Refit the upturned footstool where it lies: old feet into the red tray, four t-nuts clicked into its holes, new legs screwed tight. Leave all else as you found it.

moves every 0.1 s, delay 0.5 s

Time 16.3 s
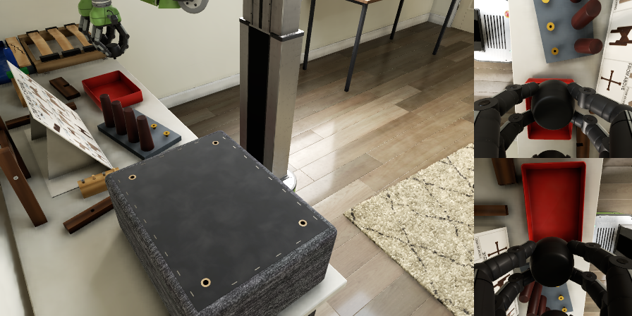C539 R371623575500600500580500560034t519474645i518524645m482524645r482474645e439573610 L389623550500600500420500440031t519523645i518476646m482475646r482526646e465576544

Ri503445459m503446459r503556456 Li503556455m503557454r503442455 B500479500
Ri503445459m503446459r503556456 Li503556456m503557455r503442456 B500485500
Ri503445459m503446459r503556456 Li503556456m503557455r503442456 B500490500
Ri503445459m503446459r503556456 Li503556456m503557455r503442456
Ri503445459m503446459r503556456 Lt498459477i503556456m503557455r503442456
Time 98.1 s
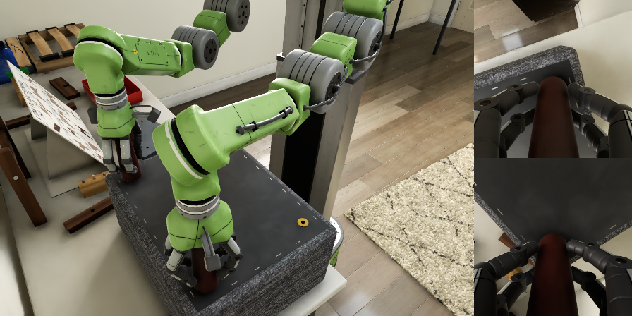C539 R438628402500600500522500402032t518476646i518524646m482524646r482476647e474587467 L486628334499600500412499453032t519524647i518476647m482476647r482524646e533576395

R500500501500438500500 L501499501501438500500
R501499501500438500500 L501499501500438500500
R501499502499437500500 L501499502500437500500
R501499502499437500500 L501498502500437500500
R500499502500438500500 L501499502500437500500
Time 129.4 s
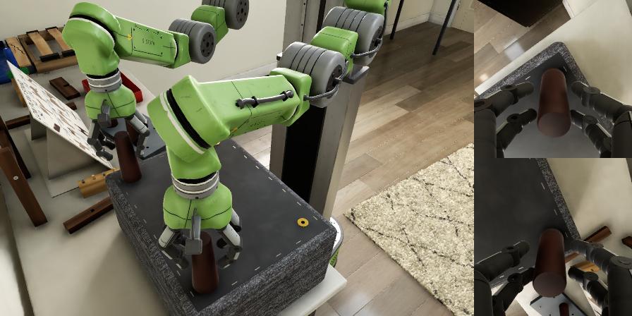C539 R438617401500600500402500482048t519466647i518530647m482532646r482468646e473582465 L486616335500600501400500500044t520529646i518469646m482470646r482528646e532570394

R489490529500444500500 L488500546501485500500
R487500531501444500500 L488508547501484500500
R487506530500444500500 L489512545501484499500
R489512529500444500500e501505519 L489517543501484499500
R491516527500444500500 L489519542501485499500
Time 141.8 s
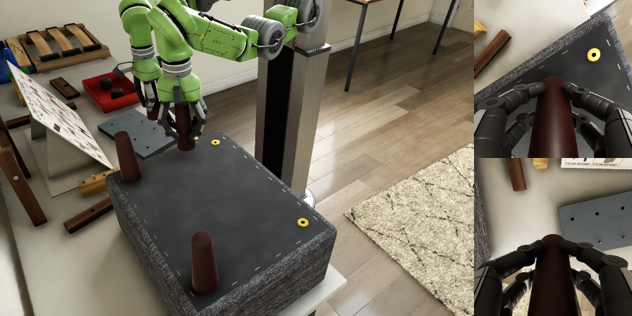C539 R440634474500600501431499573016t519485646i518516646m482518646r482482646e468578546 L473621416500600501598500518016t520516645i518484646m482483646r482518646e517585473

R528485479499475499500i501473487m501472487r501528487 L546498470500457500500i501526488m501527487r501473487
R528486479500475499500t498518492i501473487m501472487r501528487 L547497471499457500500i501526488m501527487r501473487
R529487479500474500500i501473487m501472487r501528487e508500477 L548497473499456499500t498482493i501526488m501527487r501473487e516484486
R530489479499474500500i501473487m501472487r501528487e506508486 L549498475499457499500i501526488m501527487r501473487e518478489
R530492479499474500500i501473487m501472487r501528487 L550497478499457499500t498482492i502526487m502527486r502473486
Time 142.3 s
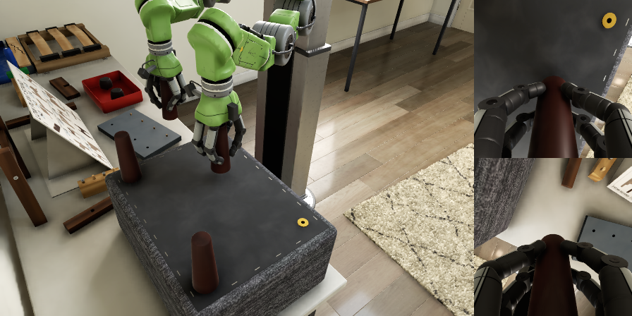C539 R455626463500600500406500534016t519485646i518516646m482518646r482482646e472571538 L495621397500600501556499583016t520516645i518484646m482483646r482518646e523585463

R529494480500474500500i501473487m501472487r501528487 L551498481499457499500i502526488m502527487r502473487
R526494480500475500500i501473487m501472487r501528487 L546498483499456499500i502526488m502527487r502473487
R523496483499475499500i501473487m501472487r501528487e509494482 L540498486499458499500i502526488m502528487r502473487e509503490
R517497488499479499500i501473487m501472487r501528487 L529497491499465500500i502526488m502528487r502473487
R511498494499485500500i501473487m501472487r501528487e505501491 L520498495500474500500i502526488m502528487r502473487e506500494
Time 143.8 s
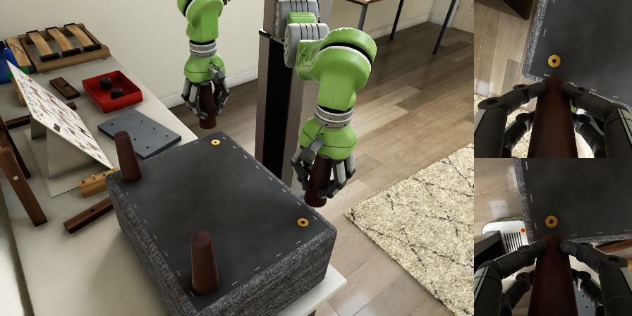C539 R481619442500600500414500448016t519485646i518516646m482518646r482482646e482566519 L540620375500600500421500562017t519516646i518484646m482483646r482518645e540580449

R499499504i502473487m502472487r502528487 Li502526488m502528487r502473487
Ri502473487m502472487r502528487 L500498503i502526488m502528487r502473487
Ri502473487m502472487r502528487 Li502526487m502528486r502473486
Ri502473487m502472487r502528487 Li502526487m502528486r502473486
R502499500500499500500i502473487m502472487r502528487 L499499500i502526487m502528486r502473486
R505500496i502473487m502472487r502528487 L495500495500503500500i502526487m502528486r502473486
R508501490500498500500i502473487m502472487r502528487 L491501489500507500500i502526487m502528486r502473486
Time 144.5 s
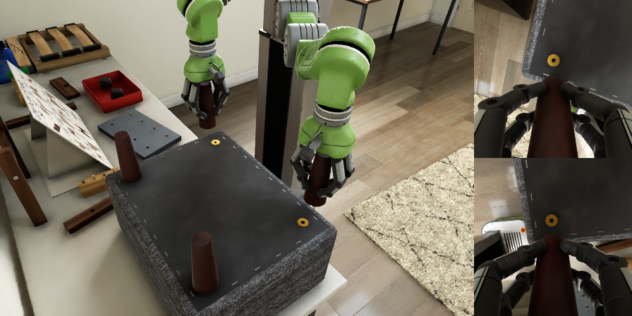C539 R481619442500600500414500449016t519485646i518516646m482518646r482482646e482566520 L539620375500600500422500562017t519516646i518484646m482483646r482518645e539580449

R510504485500496500500i502473487m502472487r502528487 L488502484500511500500i502526487m502528486r502473486
R511505484500496500500i502473487m502472487r502528487 L487504484500512500500i502526487m502528486r502473486
R509506490500497500500i502473487m502472487r502528487 L491505489499511500500i502526487m502528486r502473486
R505506496499498500500i502473487m502472487r502528487 L495505496499508501500i502526487m502528486r502473486
R501506501i502473487m502472487r502528487 L499505501i502526487m502528486r502473486
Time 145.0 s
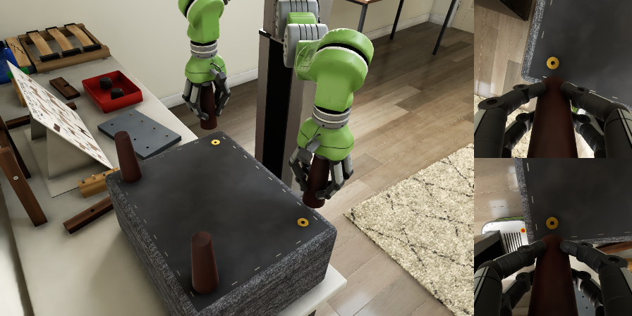C539 R482620440500600500415500447016t519485646i518516646m482518646r482482646e483565517 L538620373500600500424500565017t519516646i518484646m482483646r482518645e539580447

R500504503499499500500i502473487m502472487r502528487 L500503502499501500500i502526487m502528486r502473486
R500502503i502473487m502472487r502528487 Li502526487m502528486r502473486
Ri502473487m502472487r502528487 Li502526487m502528486r502473486
Ri502473487m502472487r502528487 Li502526487m502528486r502473486
Ri502473487m502472487r502528487 Li502526487m502528486r502473486
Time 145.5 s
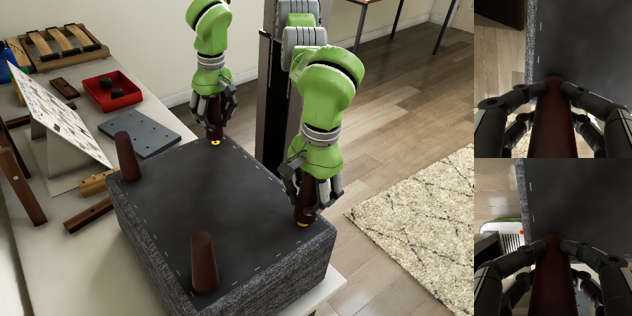C539 R486624434500600500418500443016t519485646i518516646m482518646r482482646e484564512 L533624367500600501436499577017t519516646i518484646m482483646r482518645e537579442

Ri502473487m502472487r502528487 Li502526487m502528486r502473486
R500499503i502473487m502472487r502528487 L500499503i502526487m502528486r502473486
R500500503i502473487m502472487r502528487 L500500503i502526487m502528486r502473486
R500501502i502473487m502472487r502528487 L500501502i502526487m502528486r502473486
R500502502i502473487m502472487r502528487 L500502501i502526487m502528486r502473486
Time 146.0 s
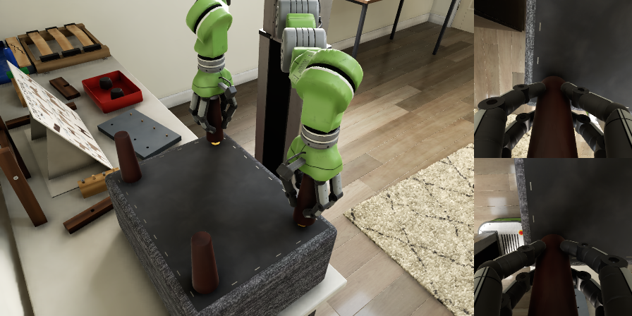C539 R486625434500600500418500442016t519485646i518516646m482518646r482482646e484564512 L533625367500600500436500577017t519516646i518484646m482483646r482518645e537580442

R500503502i502473486m502472486r502528487 L501502501i502526487m502528486r502473486
R501503502i502473486m502472486r502528487 L501502502i502526487m502528486r502473486
Ri502473487m502472487r502528487 Li502526487m502528486r502473486
R500499502i502473487m502472487r502528487 Li502526488m502528487r502473487
Ri502473487m502472487r502528487 Li502526488m502527487r502473487
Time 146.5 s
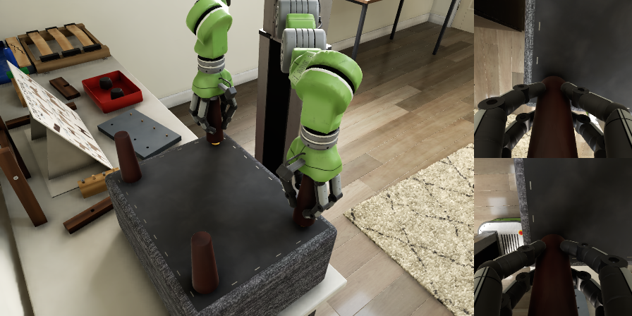C539 R486625434500600500418500442016t519485646i518516646m482518646r482482646e484565512 L533626367500600500436500577017t519516646i518484646m482483646r482518645e537581442

Ri502473487m502472487r502528487 Li502526488m502527487r502473487
R500498502500508500500i502473487m502472487r502528487 L501498502500508500500i502526488m502527487r502473487
R500499502500530500500i502473487m502472487r502528487 L500499502500530500500i502526488m502527487r502473487
R500500502499551500500i502473487m502472487r502528487 L500500502500551500500i502526488m502527487r502473487
R500500503499560500500i502473487m502472487r502528487 L500500502500561501500i502526488m502527487r502473487
R500500503500562500500i502473487m502472487r502528488 L500500502500562501500i502526488m502527487r502473487
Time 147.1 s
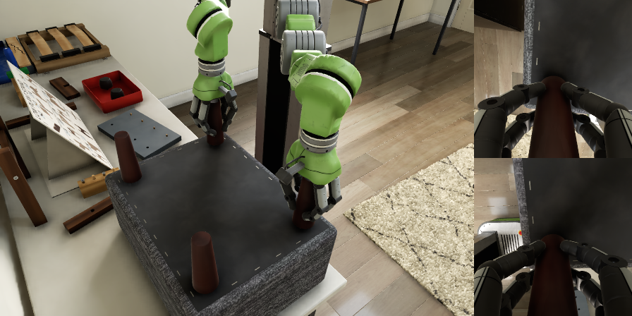C539 R486627434500600500418500442016t519484646i518516646m482518646r482482646e484565512 L533627367500600500436500577017t519516646i518484646m482483646r482518645e537582443

R500500503500563500500i502473487m502472487r502528487 L500500502500562500500i502526488m502528487r502473487
R501500503500563500500i502473487m502472487r502527488 L500500503500563500500i502526488m502527487r502473487
R501500503500562500500i502473487m502472487r502528487 L500500503500563500500i502526488m502527487r502473487
R501500503500563500500i502473487m502472487r502528487 L501500503501563500500i502526488m502528487r502473487
R501500503500563500500i502473487m502472487r502528487 L501500503501562500500i502526488m502528487r502473487e500486499
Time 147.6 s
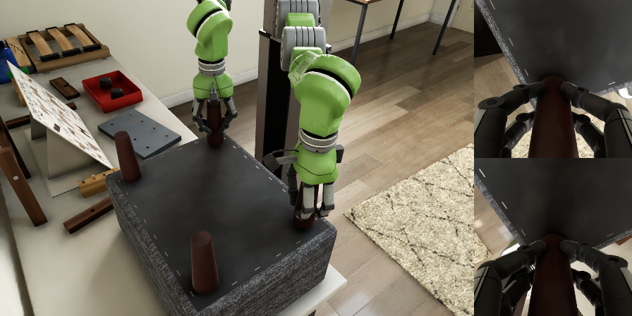C539 R486627434500600500401500510016t519484646i518516646m482518646r482482646e484569512 L533627367500600500502500600017t519516646i518484646m482483646r482518645e537579443

R501500502500562500500i502473487m502472487r502528487 L501500503500562500500i502526488m502528487r502473487
R501500502500563500500i502473487m502472487r502528487 L501500503500563500500i502526488m502528487r502473487
R502500502500562501500i502473487m502472487r502527488e500502498 L501500503500563500500i502526488m502528487r502473487e500496498
R502500502500562500500i502473487m502472487r502527488e501499499 L501500503500562500500i503526488m502528487r502473487e500501498
R501500502500562500500i502473487m502472487r502527487 L501500503500562500500i503526488m503528487r502473487
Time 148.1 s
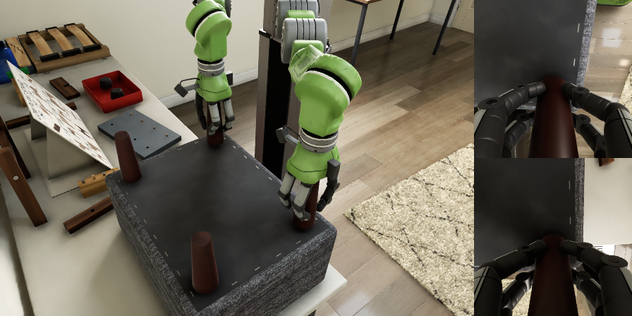C539 R486627435500600500467500594016t519484646i518516646m482518646r482482646e484574512 L533627367500600500591500541017t519516646i518483646m482483646r482518645e537574444

R501500502500563500500i502473487m502472487r502527487e500499498 L501500502500563499500i503526488m503527487r502473487e499500498
R501500501500563500500i502473487m502472487r502527488e500498499 L501500502500563499500i503526488m503527487r503473487e499501497
R501500501500562500500i502473487m502472487r502527488e500497497 L501500502500562500500i503526488m503527487r503473487e500501498
R501500501501562500500i502473487m502472487r502527488e500497497 L501500502500562500500i503526488m503527487r503473487e500502498
R501500501501563500500i502473487m502472487r502527488 L501500502500563500500i503526488m503527487r503473487
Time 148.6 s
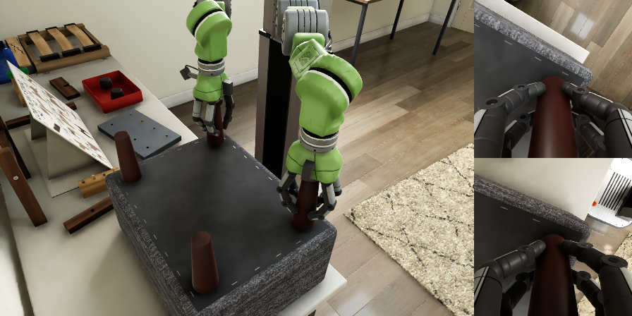C539 R486627435500600500570500571016t519484646i518516646m482518646r482482646e484576512 L533627367499600500577500436017t519516646i518484646m482483646r482518645e537571445

R501500501500563500500i502473487m502472487r502528488e500499497 L501500502500563500500i503526488m503527487r503473487e500501499
R500500501500563500500i502473487m502472487r502528488e500497499 L501500502500563500500i503526488m503527487r503473487e500503499
R500500501500562500500i502473487m502473487r502528487 L501500502500562500500i503526488m503527487r503473487
R500500501500563500500i502473487m502473487r502528487e500499497 L501500502500562500500i503526488m503527487r503473487e500501499
R500501501500563500500t499512495i502482492m502481492r502519492 L501500502499562500500t499488495i502517493m502519492r502481492
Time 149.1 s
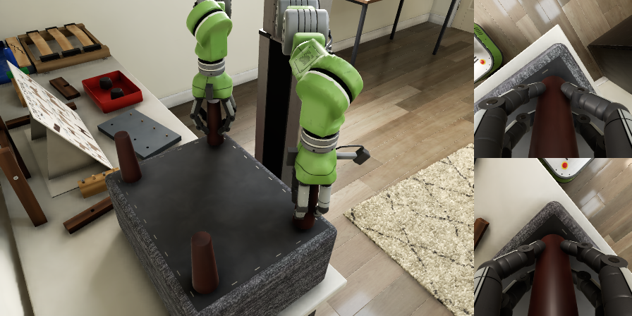C539 R486627435500600500595500467016t519484646i518516646m482518646r482482646e484576511 L533627367500600500475500403017t519516646i518484646m482483646r482518645e537571444

R500501501500563500500t500503499i500496499m500495499r500505499e499500498 L501500502500563500500t500497499i500504499m500505499r500495499e500502499
R500501502500555500500t500499500i500501500m500501500r500499500 L501500502500556500500t500501500i500499500m500499500r500501500
R500501502500533500500t500499500i500501500m500501500r500499500 L500501502500533500500t500501500i500499500m500498500r500501500
Rt500498500i500502500m500502500r500499500 L500501502500512500500t499502500i500499500m500498500r500501500
R500500502t500498500i500502500m500502500r500498500 Lt499502500i500498500m500498500r500502500
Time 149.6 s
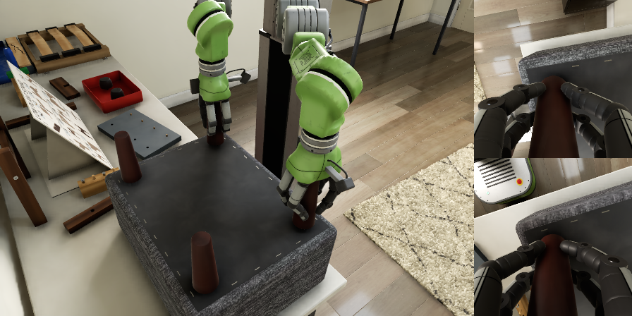C539 R486627435500600500511500401016t519484646i518516646m482518646r482482646e485576511 L533627367500600500402500480017t519516646i518484646m482483646r482518645e537571444

Rt499495500i500505500m500504500r500496500 Lt499503500i500497500m500497500r500503500
Rt499495500i500505500m500504500r500496500 Lt500503500m500497500r500503500
R500499502499494500500 L501498502500494500500r500501500
R500499502499473500500m500501500r500499500 L501498502500472500500m500499500r500499500
R500499502500451500500 L500498502500450500500i500499500m500499500r500499500
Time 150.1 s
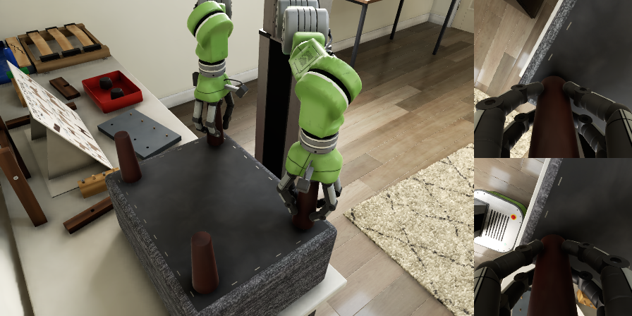C539 R486627434500600501450500413022t519481646i518519646m482521646r482479646e485577511 L533627367500600500410500543023t519520646i518481646m482480646r482521646e537571444

R500499502500440500500m500499500r500501500 L500499502500439500500t499501500i500498500m500499500r500501500
R500499502500438500500 L500499502500438500500
R500499502500437500500 L500499502500438500500m500499500
R501499502500437500500 L500499502500438500500
R501499503500437500500 L500498502500437499500
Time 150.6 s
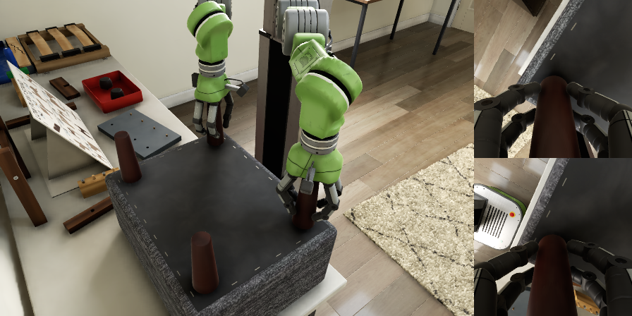C539 R486627434500600500474500403033t518476646i518524646m482525646r482475647e484577511 L533627367500600501402500518029t519523646i518478646m482477646r482523646e537572444

R500499503500437500500 L500498502500437499500
R500499502500437500500e500488498 L500498501500437500500
R500499502500438500500 L500499501500438500500
R500499502500438500500 L500499502500438500500
R500500502500437500500 L501500502500437500500
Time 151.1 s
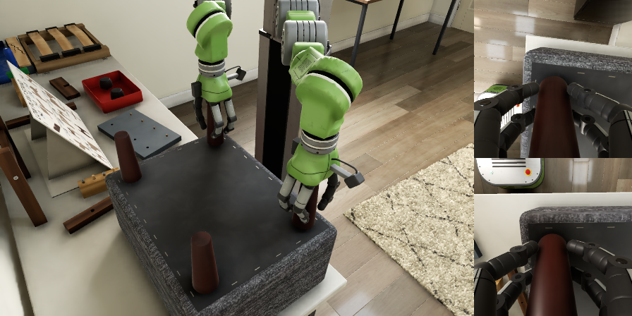C539 R486627434500600500575500434033t518476646i518524646m482524646r482476646e484574512 L533628367500600501440500420032t518524646i518476646m482476646r482524646e537578444

R500499502500437500500e500487498 L501499501500437499500
R500499502499438500500 L500499502500438499500
R501499502499438500500e500495499 L500498502500438500500e499506498
R500499502500437500500e500501498 L500498502500437500500e501501498
R500498502500437500500 L500499502500437500500
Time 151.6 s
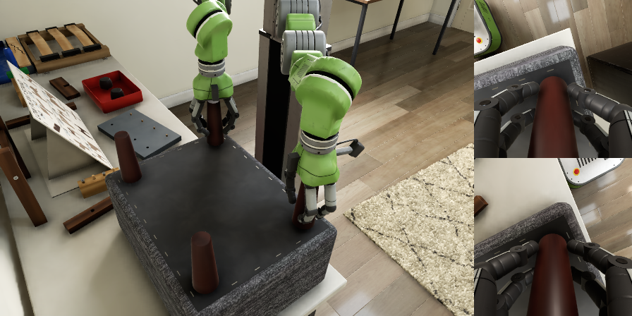C539 R486627435500600500592500540033t518476646i518524646m482524646r482476646e484569512 L533627367500600500547500412032t518524646i518476646m482476646r482524646e537583442

R500498502500437500500 L500499502500437500500
R500499502500438500500e500500499 L501499502500438500500e500503497
R501500502499438500500 L501498501500438500500
R501500502499437500500e500502499 L501499502500437500500e500501497
R500499502500437500500t500503500i500497500m500497500r500503500e500500498 L500498502499437500500t500497500i500503500m500503500r500498500e500499498
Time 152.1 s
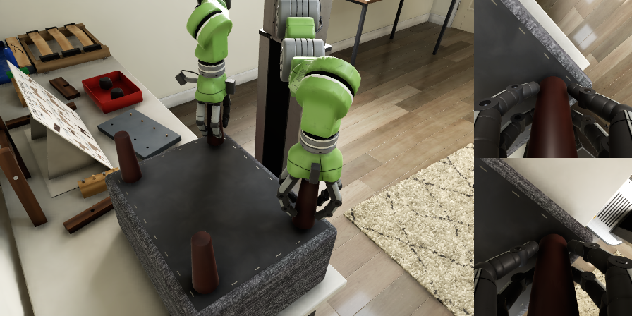C539 R486627434500600500504500600033t518476646i518524646m482524646r482476646e484567512 L533627367500600500600500505032t518524646i518476646m482476646r482524646e537586442

R500498502500437500500t500504500i500496500m500495500r500505500e500501497 L500499503500438500500t500496500i500505500m500505500r500496500e500498500
R500499502500438500500t500504500i500496500 L500499502500438500500t500496500
R500499502500438500500t500504500i500496500m500501500r500505500 L500499501500437500500t500496500i500499500m500505500r500496500
R500499502500449500500t500504500i500496500m500501500r500501500 L500499502500449500500t500501500i500499500m500499500r500496500
R500499502500492500500t500499500i500499500r500500499e500509498 L501498502500493500500t500499500i500502500m500502500r500500501
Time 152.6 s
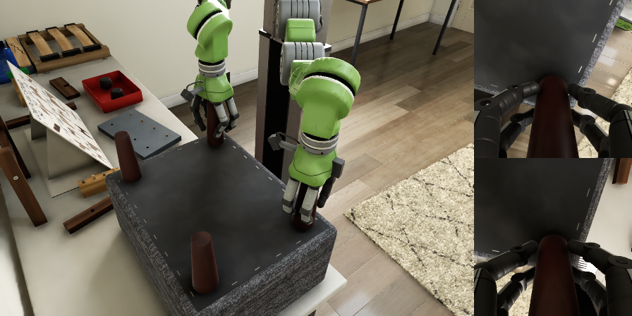C539 R486627434500600500412500547033t518476646i518524646m482524646r482476646e484567512 L533627367500600500539500592032t518524646i518476646m482476646r482524646e537587441

R500500502500536500500t500506497i500490496m500487496r500513495 L501498502499537500500t500491497i500514496m500513496r500490497
R500500502500559500500t500514494i500479491m500476491r500524490 L500499502499558500500t500483493i500524490m500524490r500479491
R500499502500562500500t500520492i500472487m500470487r500530487 L500499502500562500500t500479490i500530486m500528486r500473486
R500498503499563500500t500517493r500529487 L500498502500563500500t500480491i500528487m500526487r500474487
R501498503499563500500m500472487 L500498502500563500500t499481492
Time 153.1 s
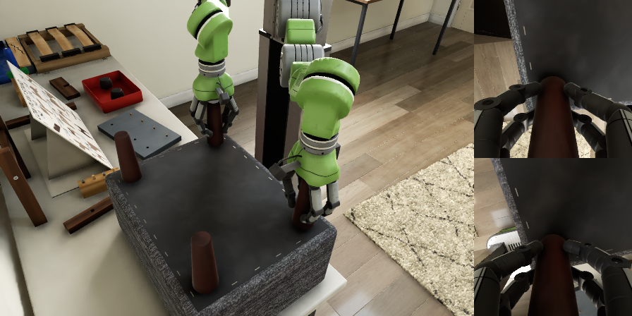C539 R486627434500600500412500452022t519482646i518520647m482522647r482479647e484566512 L533628367500600501445499584027t518521647i518478647m482479647r482519646e537589441

R501498503500562500500 L500498503500562500500r500476489
R501498502500563500500 L500498503500563500500
R501498502500563500500 L500498503500563500500
R501498502500562500500e501501497 L500498503500562500500
R501498502500562500500 L500498503500563500500
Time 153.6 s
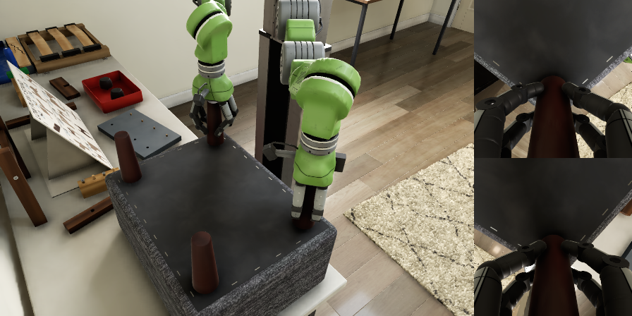C539 R486628434500600500414500551016t520485645i518517645m482519646r482482646e484573512 L533628367500600500544500590020t520517645i518482646m482484646r482517645e537586442

R501498502500562500500 L501498503500563500500
R501498502500563501500 L501498503500563500500
R501498502500563501500 L501498503500562500500
R501498502500562500500t498514494 L501498503500562500500
R501498501499562500500 L501498503500562500500
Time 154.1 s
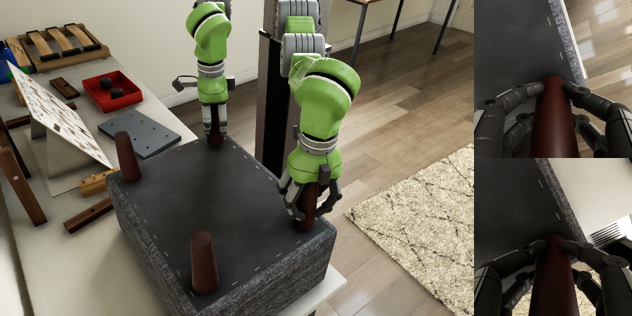C539 R485628434500600500509499600015t520486645i518517646m482519646r482482646e484576512 L533628367500600500600500500020t519517646i518482646m482483646r482517645e537581443

R501498501500563500500 L501498503500562500500
R501498501500563500500 L502498502500563500500
R501499501500563500500e499499497 L502498502500563500500i501527487m501525488r501475488e500493498
R501499501500563501500 L502498502500563500500
R500498501500562500500 L501498502500562500500
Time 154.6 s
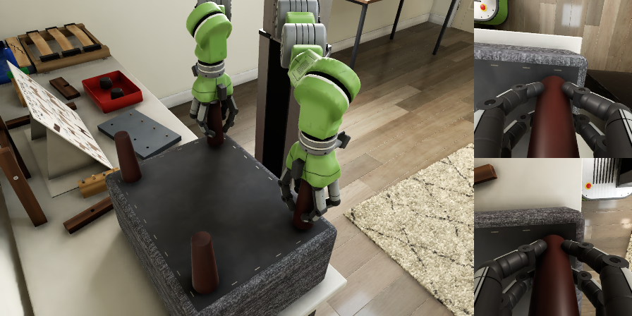C539 R486628435501600500593499535016t520486645i518517646m482519646r482482646e484579511 L533628367500600500543500410019t519517646i518482646m482484646r482517645e537577444

R500499501500562500500 L501498502500562500500
R500499501500562500500e500498499 L501498502500563500500i501527487m501525488r501475488e500498498
R500499501500563500500t499510496i501481492m501480492r501521492 L501498501500563500500t499487495i501519493m501518493r501482493
R500499502500563500500t500503499i500494498m500494498r500507498e500498498 L501498501500563500500t500496498i500506498m500505498r500494498e500500497
R500499502500557500500t500499500i500501500m500501500r500499500 L501498501500557500500t500501500i500499500m500499500r500501500
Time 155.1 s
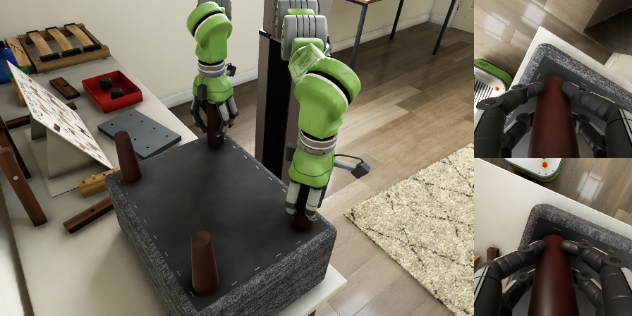C539 R486628435500600500572500431016t519485645i518517646m482518646r482482646e485580511 L533628367500600500437500422019t520517646i518482646m482484646r482517645e537573445

R500499502500535500500t500499500i500501500m500501500 L501498502500535500500t500501500i500499500m500499500r500501500
R500499502499513500500t500498500i500502500m500501500r500499500 L500498502500513500500t500502500i500499500m500498500r500501500
Rt500498500i500502500m500501500r500498500 L500499502t500502500i500498500m500498500r500501500
R500499502500500500500t500497500i500503500m500503500r500497500 Lt500502500m500498500r500502500
R500499502i500503500 Li500498499m500498499r500502499
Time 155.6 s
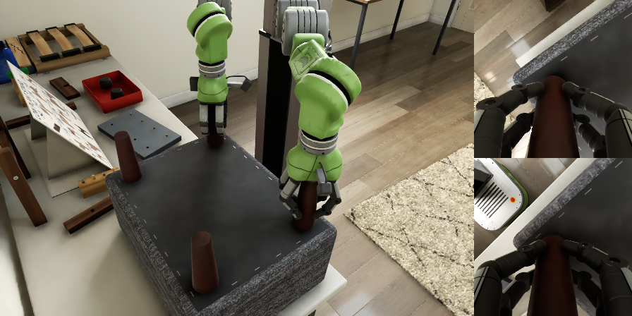C539 R486628435500600500470501405017t520485645i518517646m482520646r482481646e484580510 L533628367500600500403500523021t520518646i518481646m482483646r482518646e537571445

Rr500499500
R500499502500494500500t499498500m500500499 L500499502500494500500i500499500m500498500
R500499502499473500500t499497500i500501500m500499500 L500499502500473500500t499501500m500498501r500501501
R500499502499451500500t499497501m500500501r500499500 L501499502500451500500t499502500i500499501m500498501r500502501
R500499503500440500500m500501501 L501499502500440500500
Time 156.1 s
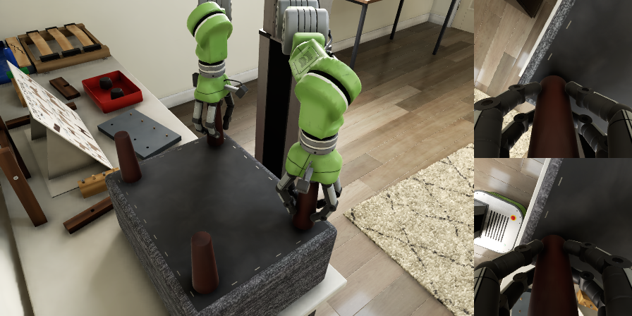C539 R486628434500600500450500413025t520481646i518521646m482523646r482477646e484580510 L533628367500600500409500542028t520522646i518478646m482480646r482521646e537571445

R501498502500437500500i500501500 L500498502500437500500m500498501
R501499502500437500500 L500499501500437500500m500499500
R501499502500437500500e500499498 L500499501500438500500m500499500e500505496
R500499502500438500500 L501499502500438499500r500501501
R500499502500438500500 L500498502500437499500
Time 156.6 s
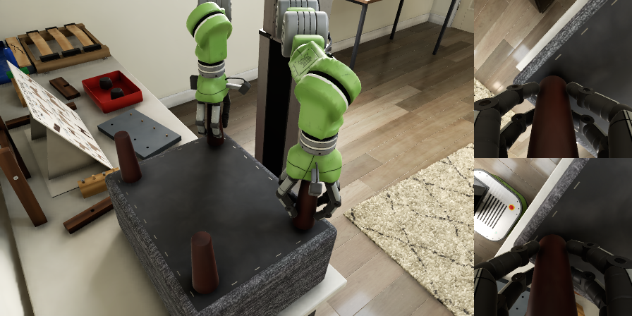C539 R486628434500600500495500400031t519477646i518523646m482524647r482476647e484580511 L533628367500600500400500497031t519523646i518476646m482477646r482523646e537574444

R500498502500437500500 L500498502500437500500
R500499502500437500500 L500499502500437500500
R500499502499438500500 L500499502500438500500
R500499502499437500500 L500499501500438500500
R500499502500437500500 L500499502500438500500
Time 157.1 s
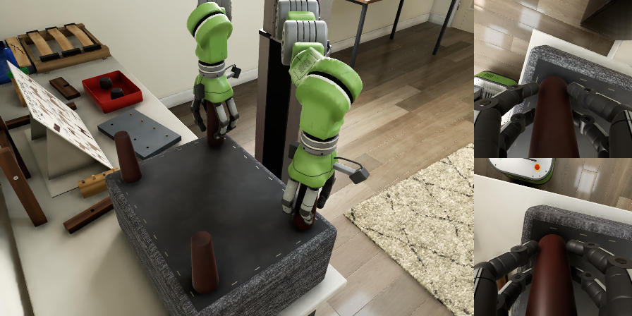C539 R486628434500600500588500452032t519476647i518524646m482524647r482476647e484579511 L533628367500600501460501408032t519524646i518476646m482476647r482524647e537578444

R500499502500437500500 L500499502500437499500
R500499502500437500500 L500499502500437499500
R500499503500438500500 L501498501500438500500
R501499502499438500500 L501498501500438500500
R501499502499438500500 L501499502500438500500
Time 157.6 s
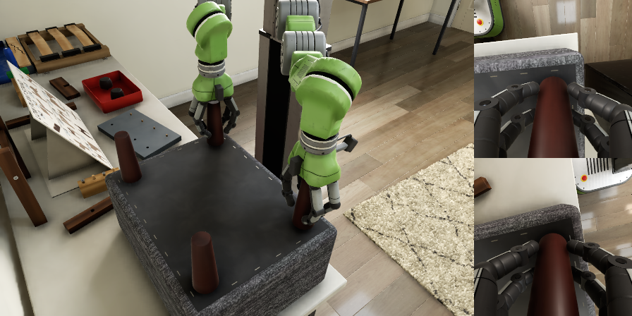C539 R486628434500600500581500559032t519476647i518524646m482524647r482476647e484577511 L533628367500600500565500424032t519524646i518476646m482476647r482525647e537584442

R500499502500438500500 L500499502500438500500
R500499502500438500500 L500498502500438500500
R500499502500437500500 L500498502500437500500e500502498
R500499502500437500500t500503500i500498501m500496500r500503500e500494499 L500499502500438500500t499498501i500503500m500503500r500496500e500499499
R500499502499437500500t500505500i500496501m500494500r500505500 L500498502499437500500t499496501i500505500m500505500r500494500
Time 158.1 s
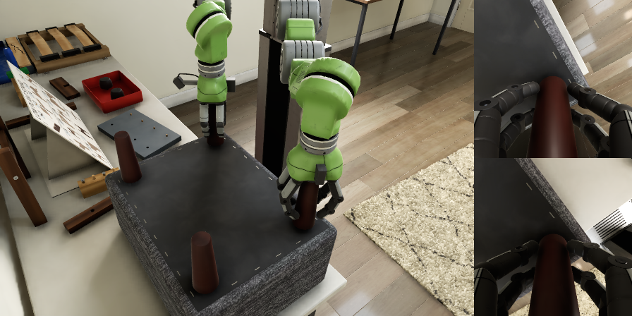C539 R486628434500600500481500598032t519476647i518524646m482524647r482476647e484573512 L533628367500600501596500527032t519524646i518476646m482476647r482525647e537588441

R500500503500438500500t500505500i500495500r500505500e500500500 L501499503500438500500t500496500e500500500
R500498502500437500500t500505500i500494500m500499500r500505500e500489498 L500498502500437500500t500494500i500505500m500505500r500494500
R500498502500449499500t499500500i500494500r500505500 L500499502500449500500t500499500i500499500m500500499r500497500
R500500502500493500500t500505498i500492497m500490497r500509497 L500499502500492500500t500492497i500512496m500512496r500488496
R500500502500536500500t500512495i500482492m500478491r500519492 L501499502500536500500t500485494i500522491m500523491r500478490
